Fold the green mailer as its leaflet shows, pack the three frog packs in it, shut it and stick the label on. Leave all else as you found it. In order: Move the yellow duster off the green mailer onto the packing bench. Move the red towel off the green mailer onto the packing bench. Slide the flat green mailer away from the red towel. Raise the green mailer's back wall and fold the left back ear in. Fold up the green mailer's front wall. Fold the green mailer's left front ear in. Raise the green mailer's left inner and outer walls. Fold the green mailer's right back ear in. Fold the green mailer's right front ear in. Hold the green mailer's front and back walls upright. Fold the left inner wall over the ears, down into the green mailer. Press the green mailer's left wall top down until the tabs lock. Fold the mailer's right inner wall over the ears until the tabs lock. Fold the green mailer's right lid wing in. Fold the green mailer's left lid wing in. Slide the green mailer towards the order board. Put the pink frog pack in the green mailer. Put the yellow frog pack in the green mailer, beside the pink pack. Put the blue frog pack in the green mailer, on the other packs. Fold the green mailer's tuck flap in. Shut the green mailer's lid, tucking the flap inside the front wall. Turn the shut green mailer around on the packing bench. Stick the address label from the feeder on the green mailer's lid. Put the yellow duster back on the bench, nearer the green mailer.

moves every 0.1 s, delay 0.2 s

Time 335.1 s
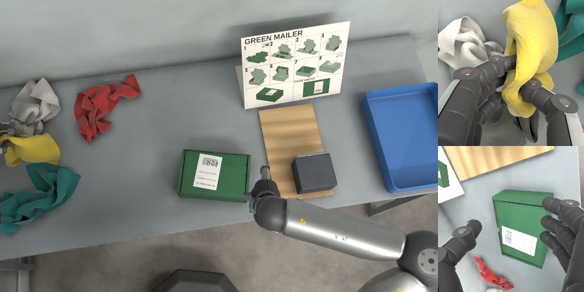C572 R530771309504589545493546411070t500456645i523543647m500543647r477543647e593681255 L340778350512595528502528404000t500510644i523502644m500492648r477500645e341707256

L536489490504498497500
L543497488503499497500
L544498488503499497500
L544497489503498497500
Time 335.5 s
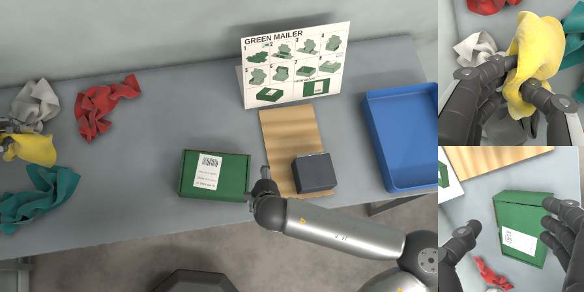C572 R530772309504589545493545411070t500456645i523543647m500543647r477543647e593681255 L347765348515592536504536407000t500510644i523502644m500492648r477500645e337704248

L543497489503498497500
L543498488503499497500
L543498488503499497500
L542501483502498498500
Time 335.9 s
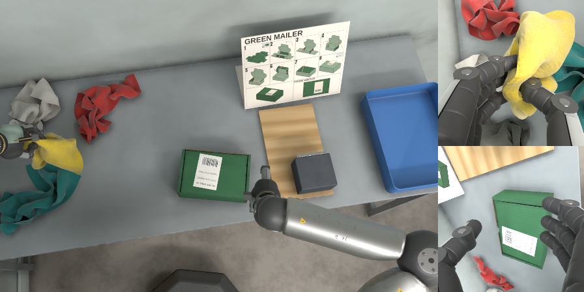C572 R530772309504589545493545411070t500456645i523543647m500543647r477543647e593681256 L366765344517590541508540409000t500510644i523502644m500492648r477500645e335706243

L543504478501498499500
L543506476501498499500
L543506475501498499500e503499505
L543506475500498498500e504497509
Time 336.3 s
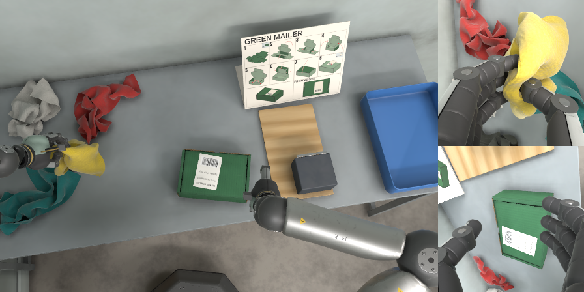C572 R530772309504589545493545411070t500456645i523543647m500543647r477543647e593681256 L386766336518588544512543410000t500510644i523502644m500492648r477500645e334707242

L542505476500498498500
L543506476500498499500
L541507476501498499500
L529512481
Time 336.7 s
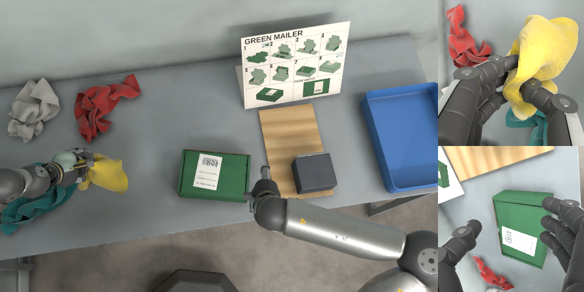C572 R530772309504589545493545411070t500456645i523543647m500543647r477543647e593681256 L402768327519587546516543411000t500510644i523502644m500492648r477500645e336706245

L516517486
L509519489
L506520489499500500500
L497521488498498501500
